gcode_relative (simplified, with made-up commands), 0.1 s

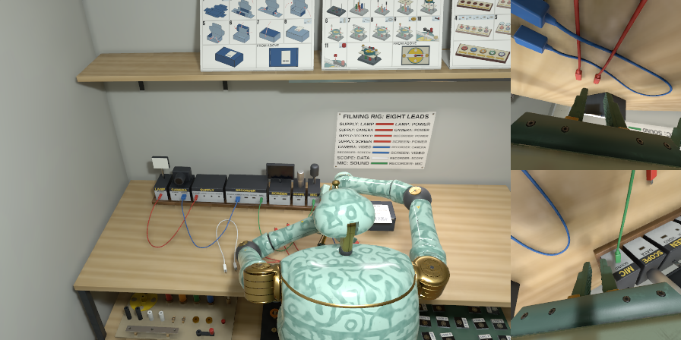R 709 -37 74, 48 23 -84, 12 94 32, 17. L 519 -109 55, 33 -64 -70, 90 44 2, 30. Base. Camera -747 218 1262, 82 2 -57, 0 -100 -4

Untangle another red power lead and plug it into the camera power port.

T2 G91 G1 X1.4 Y-2.1 Z-5.9
